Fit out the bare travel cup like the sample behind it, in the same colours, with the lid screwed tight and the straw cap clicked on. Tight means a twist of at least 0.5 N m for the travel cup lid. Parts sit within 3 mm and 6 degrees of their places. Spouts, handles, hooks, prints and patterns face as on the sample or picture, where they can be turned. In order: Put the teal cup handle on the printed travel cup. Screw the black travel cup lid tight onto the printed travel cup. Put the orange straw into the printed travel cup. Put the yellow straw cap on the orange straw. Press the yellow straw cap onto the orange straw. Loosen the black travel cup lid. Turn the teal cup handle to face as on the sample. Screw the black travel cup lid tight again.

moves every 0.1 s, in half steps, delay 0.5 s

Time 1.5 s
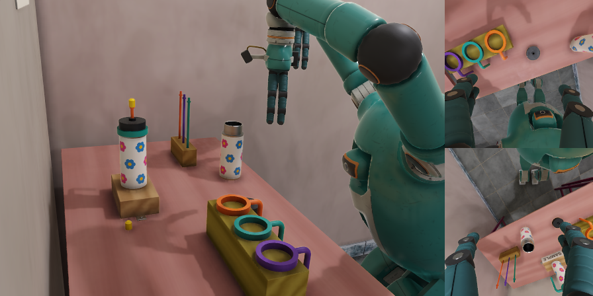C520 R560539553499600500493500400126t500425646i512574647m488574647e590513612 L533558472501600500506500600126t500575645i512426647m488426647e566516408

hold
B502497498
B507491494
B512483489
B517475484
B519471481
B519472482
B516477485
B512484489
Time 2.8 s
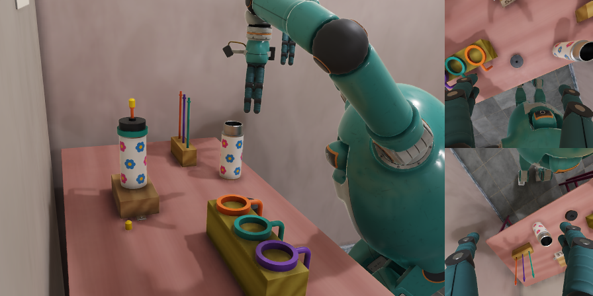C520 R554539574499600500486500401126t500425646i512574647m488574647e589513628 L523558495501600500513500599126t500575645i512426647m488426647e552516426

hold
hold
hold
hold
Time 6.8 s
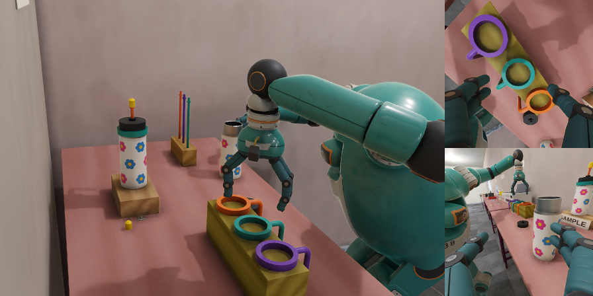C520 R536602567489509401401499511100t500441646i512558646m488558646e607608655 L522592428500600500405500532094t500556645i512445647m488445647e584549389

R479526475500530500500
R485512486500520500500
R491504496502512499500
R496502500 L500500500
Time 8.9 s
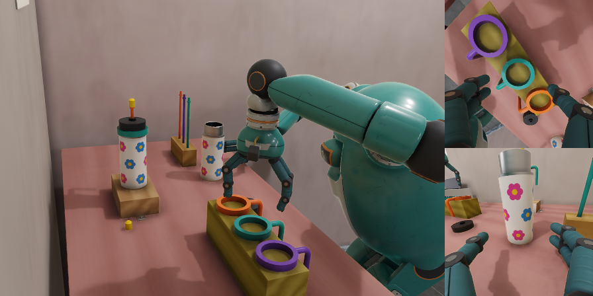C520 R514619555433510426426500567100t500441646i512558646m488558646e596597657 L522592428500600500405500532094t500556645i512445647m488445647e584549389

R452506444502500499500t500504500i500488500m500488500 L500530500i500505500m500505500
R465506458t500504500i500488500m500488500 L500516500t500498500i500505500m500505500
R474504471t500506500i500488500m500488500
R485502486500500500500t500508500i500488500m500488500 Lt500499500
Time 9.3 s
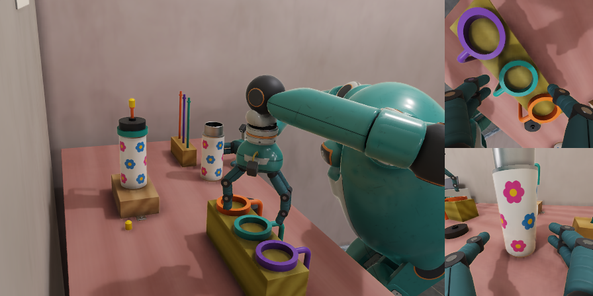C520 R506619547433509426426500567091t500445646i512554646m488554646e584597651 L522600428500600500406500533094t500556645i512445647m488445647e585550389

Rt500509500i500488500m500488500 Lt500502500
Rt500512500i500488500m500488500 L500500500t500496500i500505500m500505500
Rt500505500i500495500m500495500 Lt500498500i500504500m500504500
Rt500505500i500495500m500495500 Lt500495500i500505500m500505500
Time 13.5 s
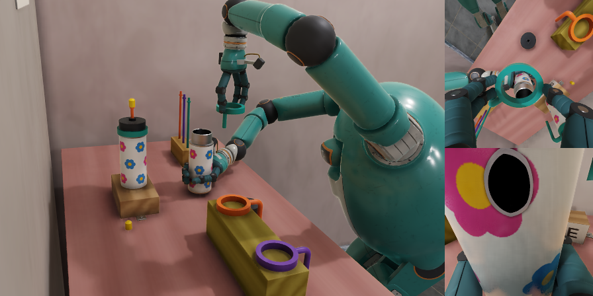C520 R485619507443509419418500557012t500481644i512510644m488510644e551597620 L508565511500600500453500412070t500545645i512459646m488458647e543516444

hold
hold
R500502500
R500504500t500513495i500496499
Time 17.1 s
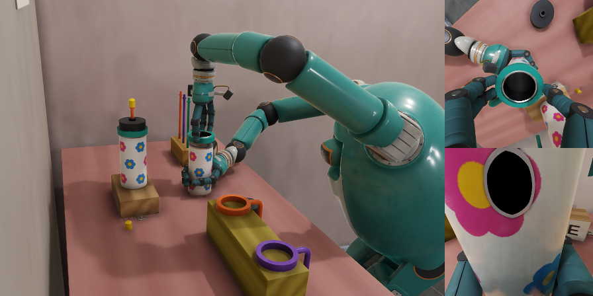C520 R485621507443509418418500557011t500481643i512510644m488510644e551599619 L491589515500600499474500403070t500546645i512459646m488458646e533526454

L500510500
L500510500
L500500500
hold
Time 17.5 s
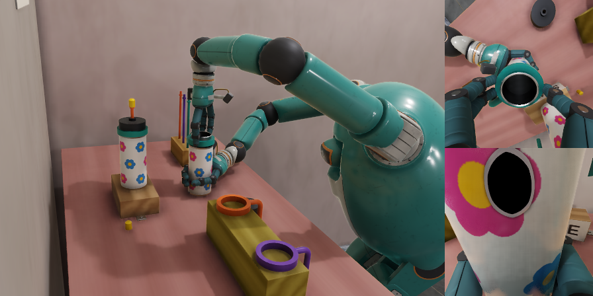C520 R485621507443510418418500557011t500481643i512510644m488510644e551599619 L491591515500600499474500403070t500546645i512459646m488458646e532527454

hold
hold
hold
hold
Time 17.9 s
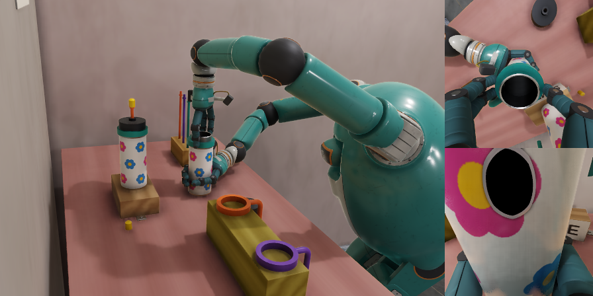C520 R485621507443509418418500557011t500481643i512510644m488510644e551599619 L491592515500600500474500403070t500546645i512459646m488458646e532528453

Lt500487499i500510499m500511499
Lt500494500i500505500m500505500
Lt500501500i500499500m500499500
Lt500502500i500498500m500498500
Lt500503500i500497500m500497500
Lt500503500i500496500m500496500
Lt500509500i500489500m500490500
Lt500506500
Li500493500
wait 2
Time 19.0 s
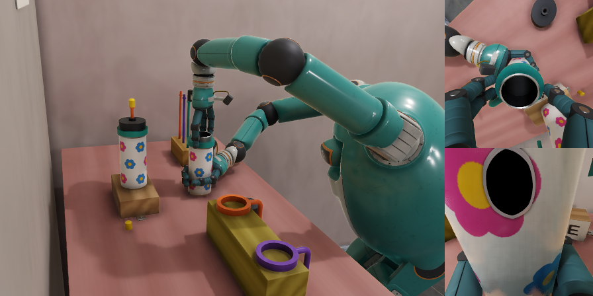C520 R485621507443509418418500557011t500481643i512510644m488510644e551599619 L491592515500600499474500403075t500548645i512457647m488456647e532528453

hold
hold
hold
hold
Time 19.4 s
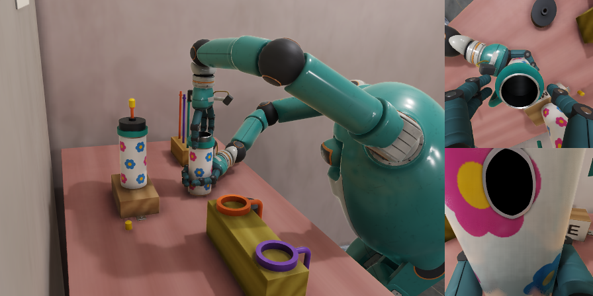C520 R485621507443509418418500557011t500481643i512510644m488510644e551599619 L491592515500600500474500403090t500555646i512447647m488448647e532528453

L500486500
L502466499
L503440498500508500500
L509418495500518500500t500497500i500501500m500502500
L534450478500532500500t500496500
L562506455498546501500t500498500m500501500
L576546440498554501500t500499500i500501500m500501500
L581562440500558500500t500499500i500502500m500502500
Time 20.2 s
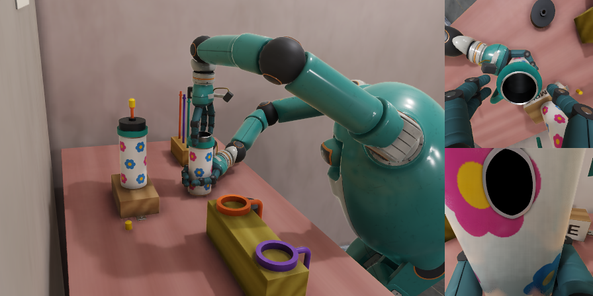C520 R485621507443509419418500557011t500481643i512510644m488510644e551599619 L491588515500600500474500403092t500555645i512446647m488446647e533526453

L580568443500560500500e525522419
L581568445499560498500t500501500i500501500m500501500e528522424
L576574447499558498500t500499500i500501500m500502500
L564582454499554498500t500501500m500501500
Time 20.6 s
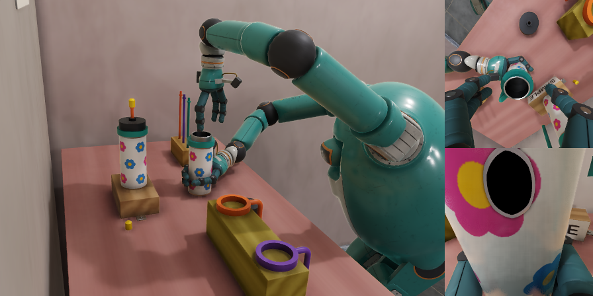C520 R485621508443509418418500557011t500481643i512510644m488510644e551599619 L499580510500600499452499412088t500552645i512447647m488448647e536523446

L540576470499544498500t500498500i500502500m500502500
L518562487499530498500t500499500i500501500m500501500
L505540497500516500500i500501500m500500501
Lm500499500
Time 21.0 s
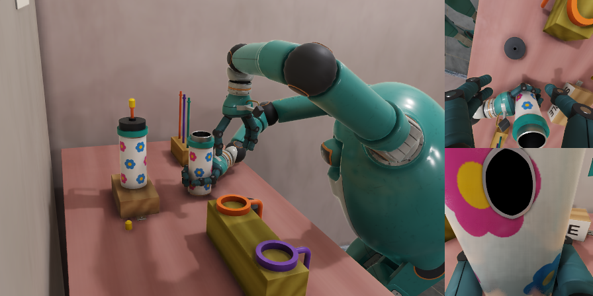C520 R485621507443509418418500557011t500481643i512510644m488510644e551599619 L516594498499600500419499442086t500552645i512448647m488449646e542528428

L500502500
hold
hold
L497520499
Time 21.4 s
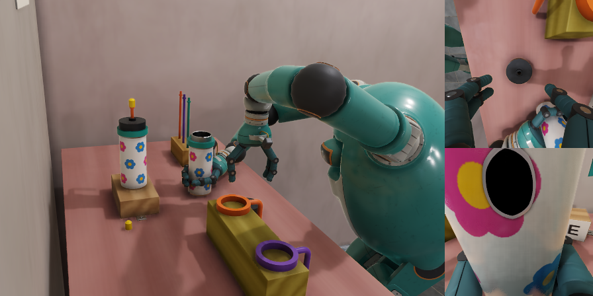C520 R485621507443509419418500557011t500481643i512510644m488510644e551599619 L526610491500600500404500472084t500551645i512449647m488450646e543535420

L496546498
L498558497e487518505
L499554498t500499500i500502500m500502500e486518508
L500544500t500495500i500505500m500505500e488514507
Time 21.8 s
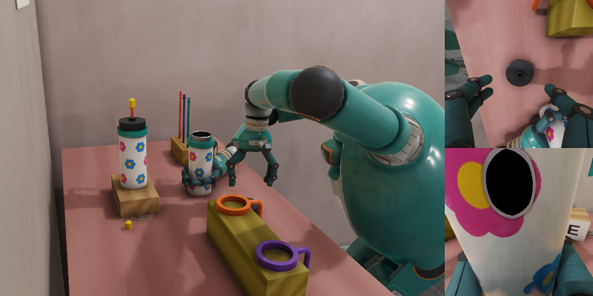C520 R485621507443509419418500557011t500481643i512510644m488510644e551599619 L526612491499600500404499474084t500551645i512449647m488450647e543536420

L500536500i500505500m500505500
L500520500i500505500m500505500
Li500505500m500505500
Lt500499500
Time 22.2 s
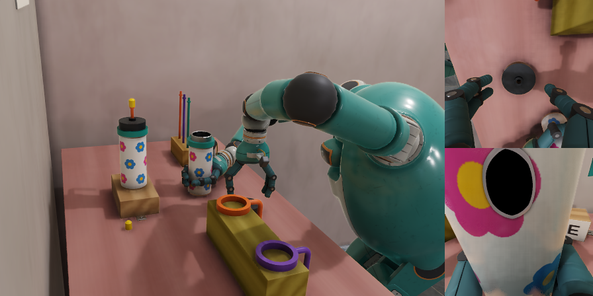C520 R485621507443509419418500557011t500481643i512510644m488510644e551599619 L526620490500600500404500474084t500551645i512450647m488450647e541539421

L500500500t500498500i500505500m500505500
Lt500497500i500505500m500505500
Lt500495500i500505500m500505500
Lt500495500i500505500m500505500
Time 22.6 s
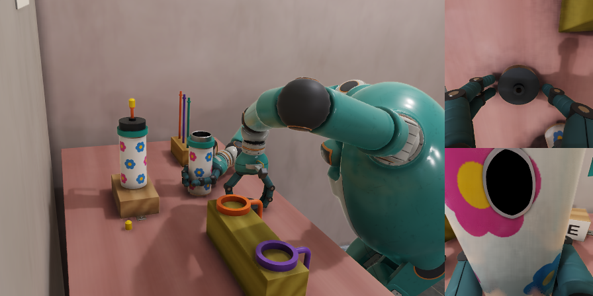C520 R485621507443509419418500557011t500481643i512510644m488510644e551599619 L526628490499600500404499474075t500546645i512455647m488455646e538542422

Lt500495500i500505500m500505500
Lt500499500i500501500m500501500
Lt500492499i500505499m500505499
Lt500485498i500510499m500510499
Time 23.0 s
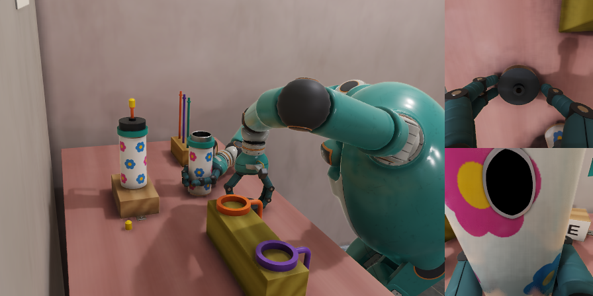C520 R485621507443509419418500557011t500481643i512510644m488510644e551599619 L526628490499600500404499474068t500545645i512459647m488459647e538542422

Lt500480497i500514498m500514498
Lt500482497
Lt500481497i500515498m500515498
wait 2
L500478500500496500500
L498450501500488500500
L490418503500472500500
L482394505500460500500
L471386510500452500500e519454510
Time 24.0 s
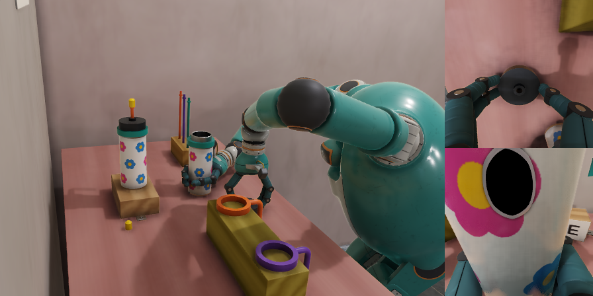C520 R485621507443509419418500557011t500481643i512510644m488510644e551599619 L526628490499600500404499474060t500540645i512463647m488463647e538542422

L461382516501446497500e514452520
L457386522501446497500e504456532
L457388529500444500500
L461390536498442501500
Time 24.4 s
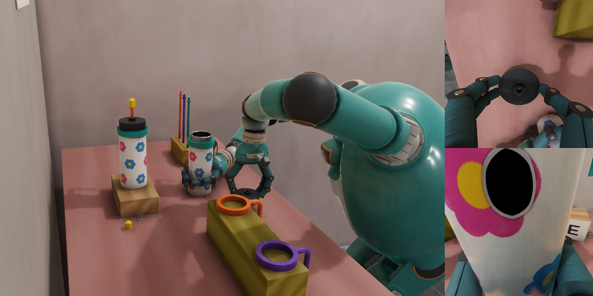C520 R485621507443509419418500557011t500481643i512510644m488510644e551599619 L525617490499600500407499463060t500540645i512463647m488464647e541538421

L462392547500442500500
L460400555500442500500
L452414557500442500500
L426454547500442500500
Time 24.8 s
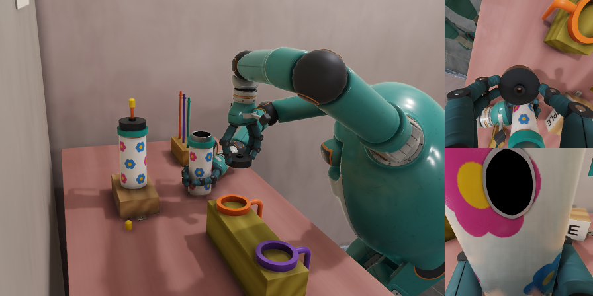C520 R485621507443509419418500557011t500481643i512510644m488510644e551599619 L517592494500600500428501431060t500540645i512463647m488464647e544528424

L398498531500444500500e475504581
L390536512500448500500
L398556503501454502500
L432558502499464503500
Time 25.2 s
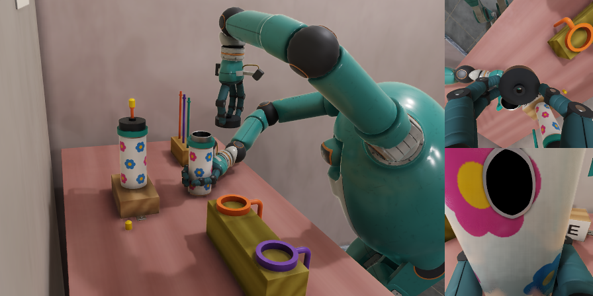C520 R485621507443509419418500557011t500481643i512510644m488510644e552599619 L508569503500600500465500406060t500540645i512463647m488464647e543519438

L467546503499476503500
L489526501501488502500
hold
L500502500
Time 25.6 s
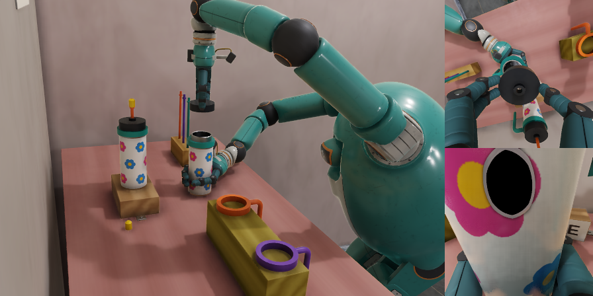C520 R485621507443509419418500557011t500481643i512510644m488510644e551599619 L488565511501600500507500400060t500540645i512463647m488464647e537519456

hold
L503500501
L522502506
L541506511498500501500
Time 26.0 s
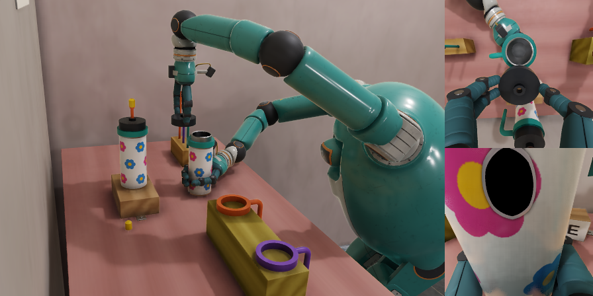C520 R485621507443510419418500557011t500481643i512510644m488510644e551599619 L479575511501600500526500404060t500540645i512463647m488464647e533524461

L550514515
L550522515
L536526511499500498500
L519524505
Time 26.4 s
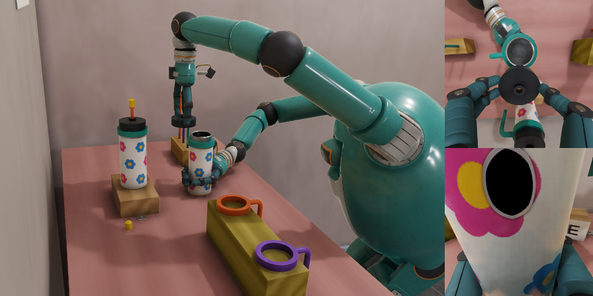C520 R485621507443509419418500557011t500481643i512510644m488510644e551599619 L479575511500600500526500404060t500540645i512463647m488464647e533524461

L505516501
hold
L500500500
hold
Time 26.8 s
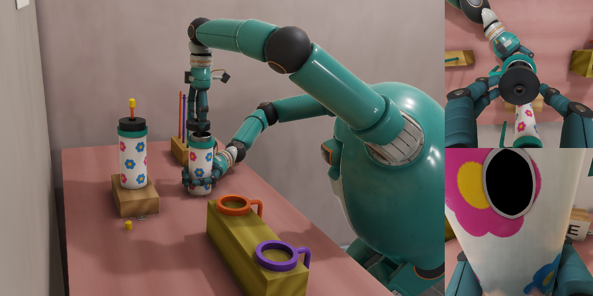C520 R485621507443509418418500557011t500481643i512510644m488510644e551599619 L490579515500600499526499404060t500540645i512463647m488464647e535522456

L500500500
L500504500
L500508500
L500510500
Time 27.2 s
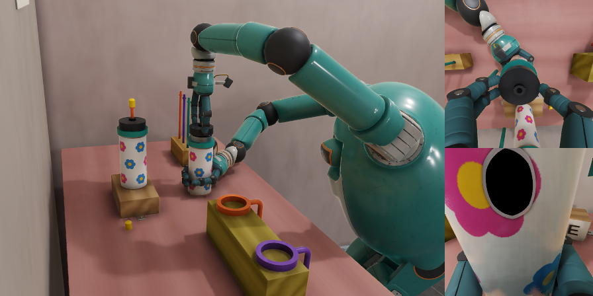C520 R485621507443509419418500557011t500481643i512510644m488510644e551599619 L491582515501600499527499404060t500540645i512463647m488464647e535522456

L500510500
L500510500
L500512500
L500512500
L500510500
